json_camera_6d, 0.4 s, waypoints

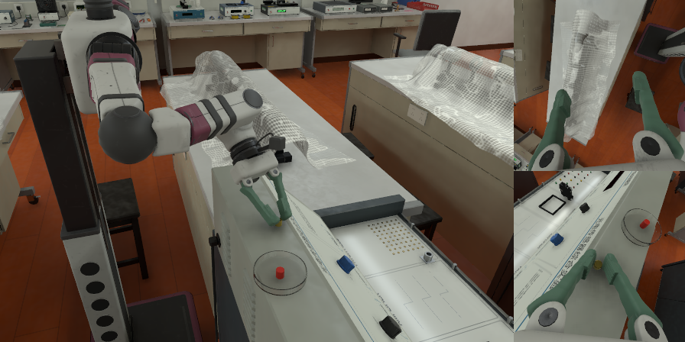R 41 85 744, 44 87 -20, -81 30 -50, 13. L -275 -577 1226, 36 78 50, -60 61 -52, 100. Camera 478, 1 -86 -52
{"right": {"position": [0.041, 0.085, 0.744], "rotation": [0.382, -0.386, -0.840, -0.811, 0.296, -0.505], "gripper": 0.013}, "left": {"position": [-0.275, -0.577, 1.226], "rotation": [0.711, 0.115, -0.694, -0.601, 0.610, -0.516], "gripper": 0.100}}

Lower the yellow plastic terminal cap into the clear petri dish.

{"right": {"position": [0.040, 0.073, 0.730], "rotation": [0.364, -0.379, -0.851, -0.831, 0.281, -0.480], "gripper": 0.010}, "left": {"position": [-0.275, -0.577, 1.226], "rotation": [0.711, 0.115, -0.694, -0.601, 0.610, -0.516], "gripper": 0.100}}
